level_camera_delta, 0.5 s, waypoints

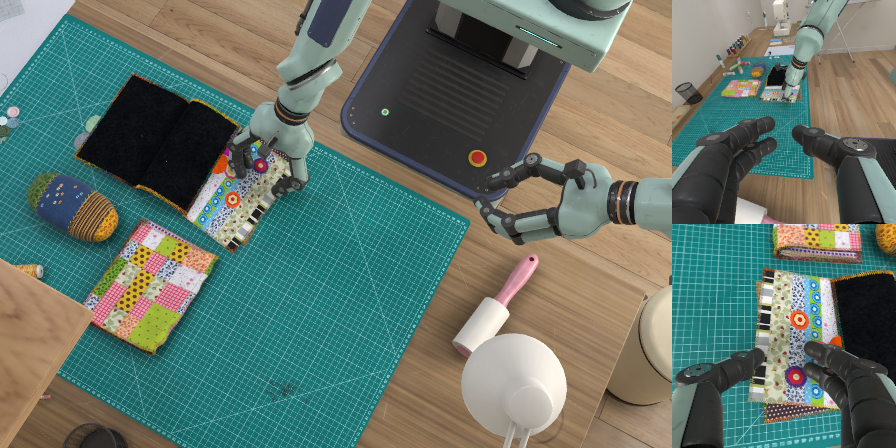R -83 1348 552, -30 91 -28, -82 -10 56, 51, tips 0 -37 176, 15 35 178, -15 38 178. L 280 1097 423, -78 57 26, 35 6 94, 20, tips 0 22 176, 15 -21 178, -15 -21 178. Camera 1377, 4 95 32, 100 -4 0

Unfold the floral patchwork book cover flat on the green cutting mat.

R504505499502501502449t500534490i500471493m500468492 L500500499500500500501t500501500i500500500m500500500
